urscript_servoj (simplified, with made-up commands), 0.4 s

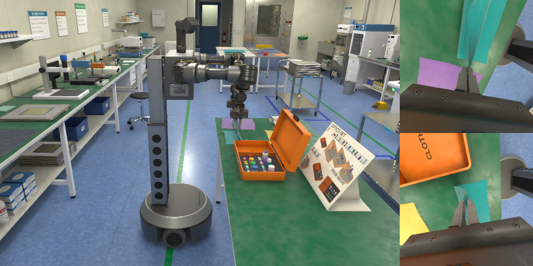R joints 95 25 -116 121 -67 -8 95, 421 -178 110, 0 0 -100, -100 2 0, 7. L joints 92 4 -109 109 -71 -4 -77, 420 41 110, 0 0 -100, -100 1 0, 2. Torso joints 785. Base. Camera 158 -2020 784, 1 93 -36, 100 0 1
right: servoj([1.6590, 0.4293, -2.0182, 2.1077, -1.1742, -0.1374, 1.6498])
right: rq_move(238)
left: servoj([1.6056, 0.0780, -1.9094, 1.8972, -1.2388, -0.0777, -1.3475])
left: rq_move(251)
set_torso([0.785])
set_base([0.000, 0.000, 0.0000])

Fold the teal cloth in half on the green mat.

right: servoj([1.5958, 0.4178, -2.0405, 2.1798, -1.1742, -0.2363, 1.7249])
right: rq_move(244)
left: servoj([1.5504, 0.0558, -1.9341, 1.9693, -1.2392, -0.1600, -1.2582])
left: rq_move(255)
